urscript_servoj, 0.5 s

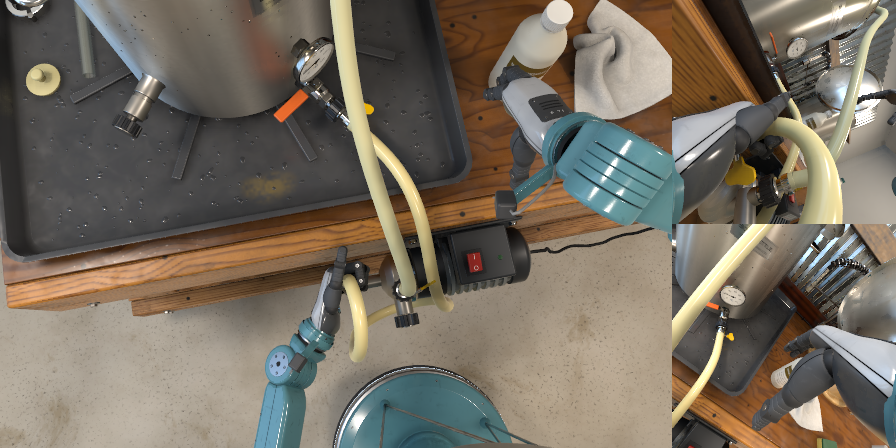R joints 94 15 -47 96 46 -115 54, 560 -86 1115, 0 0 -100, 100 0 0, 96, tips 15 -12 123, 21 106 124, 4 106 125. L joints 1 19 -19 95 141 -35 -19, 441 72 848, 7 -94 33, -99 -3 11, 0, tips 65 -96 80, 22 -40 72, 5 -40 64. Torso joints 245. Camera 373 157 1783, 18 -3 -98, -19 -98 0
servoj([1.6356, 0.2679, -0.8269, 1.6789, 0.8100, -2.0097, 0.9456]) # right
rq_move(0) # right
set_thumb([0.015, -0.012, 0.123]) # right
set_index([0.021, 0.106, 0.124]) # right
set_middle([0.004, 0.106, 0.125]) # right
servoj([0.0253, 0.3357, -0.3295, 1.6645, 2.4616, -0.6163, -0.3240]) # left
rq_move(255) # left
set_thumb([0.065, -0.096, 0.080]) # left
set_index([0.022, -0.040, 0.072]) # left
set_middle([0.005, -0.040, 0.064]) # left
set_torso([0.245])

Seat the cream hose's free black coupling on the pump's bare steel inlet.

servoj([1.6355, 0.2684, -0.8260, 1.6824, 0.8108, -2.0121, 0.9472]) # right
servoj([0.0220, 0.3366, -0.3288, 1.6783, 2.4676, -0.6152, -0.3039]) # left
set_thumb([0.064, -0.096, 0.080]) # left
set_index([0.022, -0.040, 0.068]) # left
set_middle([0.005, -0.041, 0.059]) # left
